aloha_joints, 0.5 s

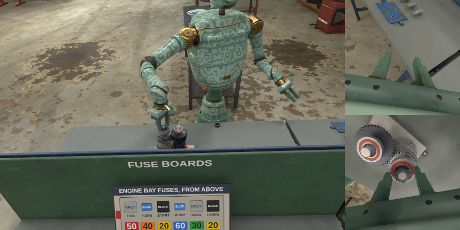R joints 58 69 -51 71 114 -112 -172, 446 -560 229, 0 2 -100, 45 -89 -1, 45. L joints -8 26 -14 121 1 -80 -101, 430 333 127, 74 36 -57, 45 -89 2, 45. Torso joints 455. Base. Camera 1369 -845 1018, -75 27 -60, 38 92 -5
[-0.142, 0.446, -0.245, 2.117, 0.024, -1.395, -1.760, 0.41, 1.014, 1.199, -0.889, 1.240, 1.993, -1.957, -3.001, 0.41, 0.455, 0.000, 0.000, 0.000]

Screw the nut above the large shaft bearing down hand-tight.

[-0.142, 0.446, -0.245, 2.116, 0.024, -1.395, -1.760, 0.41, 1.016, 1.197, -0.894, 1.240, 1.992, -1.955, -3.000, 0.00, 0.455, 0.000, 0.000, 0.000]
